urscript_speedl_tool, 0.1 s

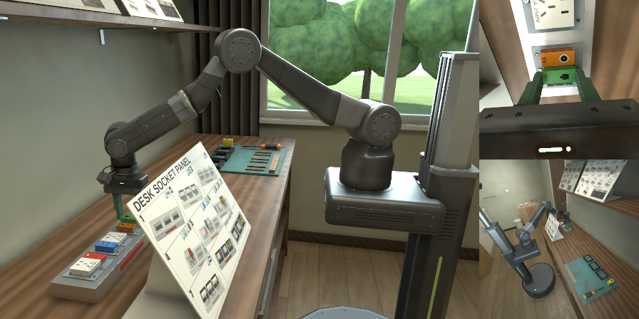R -307 464 895, 0 100 0, -98 0 20, 49. Base. Camera 541, 0 32 95, 100 0 0

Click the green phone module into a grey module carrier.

speedl(in_tool([0.002, 0.004, 0.013, 0.00, 0.00, 0.00]), a=5)
rq_move(165)
set_base([0.000, 0.000, 0.00])
